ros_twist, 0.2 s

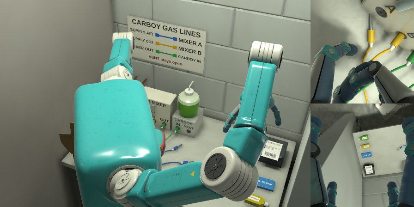R 362 -211 708, 0 0 -100, 0 100 0, 126, tips 0 -73 123, 72 0 123, 0 72 123, -72 0 123. L 130 560 71, 28 37 -89, 53 71 46, 0, tips 0 -23 79, 18 0 123, 0 6 96, -18 0 123. Base. Camera -12 -948 1426, 12 77 -63, 99 -16 -2

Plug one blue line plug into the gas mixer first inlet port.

right_twist: {linear: {x: 0.000, y: 0.000, z: 0.000}, angular: {x: 0.00, y: 0.00, z: 0.00}}
right_gripper: {position: 0.126}
right_thumb: {thumb_x: 0.000, thumb_y: 0.000, thumb_z: 0.000}
right_index: {index_x: 0.000, index_y: 0.000, index_z: 0.000}
right_middle: {middle_x: 0.000, middle_y: 0.000, middle_z: 0.000}
right_ring: {ring_x: 0.000, ring_y: 0.000, ring_z: 0.000}
left_twist: {linear: {x: 0.080, y: -0.156, z: 0.056}, angular: {x: 0.00, y: 0.01, z: -0.40}}
left_gripper: {position: 0.000}
left_thumb: {thumb_x: 0.000, thumb_y: 0.000, thumb_z: 0.000}
left_index: {index_x: 0.000, index_y: 0.000, index_z: 0.000}
left_middle: {middle_x: 0.000, middle_y: 0.000, middle_z: 0.000}
left_ring: {ring_x: 0.000, ring_y: 0.000, ring_z: 0.000}
cmd_vel: {linear: {x: 0.000, y: 0.000}, angular: {z: 0.00}}
